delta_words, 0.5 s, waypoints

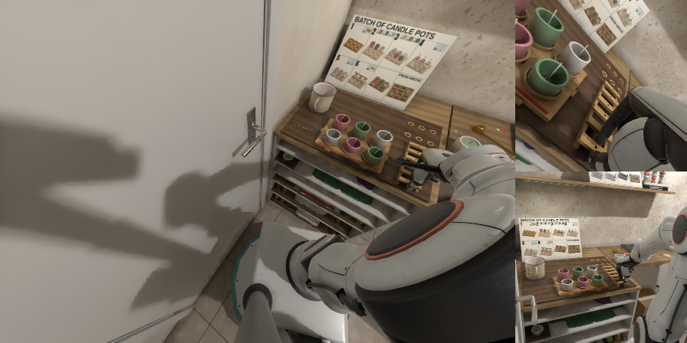R 549 540 282, 20 98 -7, 57 -6 82, 1, tips 21 50 176, 22 83 178, 9 61 101, -14 57 90, -30 56 81. Camera 578, 0 86 51, 100 0 0

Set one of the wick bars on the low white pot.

R left 43 up 56 away 37 close 1t501506499i501495498m500501493r499501493l500502495
